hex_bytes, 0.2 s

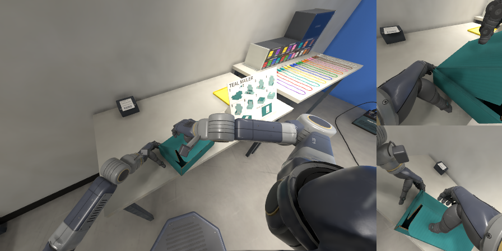R -24 434 304, -9 99 11, -69 -14 71, 68, tips 15 3 124, 21 86 125, 4 86 125, -13 86 121, -27 88 109. L -128 560 308, 60 79 14, 23 0 -97, 96, tips 15 12 123, 21 -103 125, 4 -107 125, -12 -107 122, -27 -103 103. Base. Camera 1391, 0 74 67, 100 0 0

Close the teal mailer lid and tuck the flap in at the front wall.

8077C48577078068037497F78268068008008008008008008008008008008008008078058038008008000148008008008057F07FD800800800800800800800800800800800800
